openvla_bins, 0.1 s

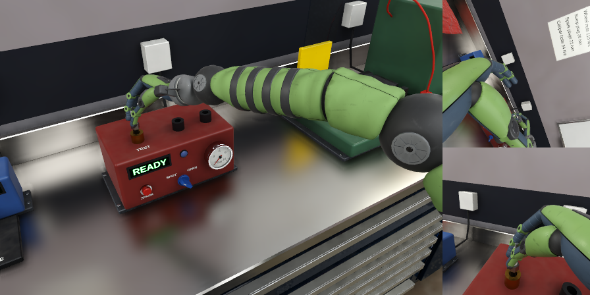R -209 -70 838, -60 61 52, -45 -79 41, 1, tips 14 32 147, 23 46 143, 6 50 144. L -333 23 331, 47 -61 64, 83 6 -56, 118, tips 15 27 141, 23 -110 144, 6 -110 144. Camera 649, -2 -82 -58

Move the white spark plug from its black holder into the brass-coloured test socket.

128 130 130 128 128 128 0 128 129 128 128 126 127 128 128 128 128 128 128 128 128 128 255 128 128 128 128 128 128 128 128 128
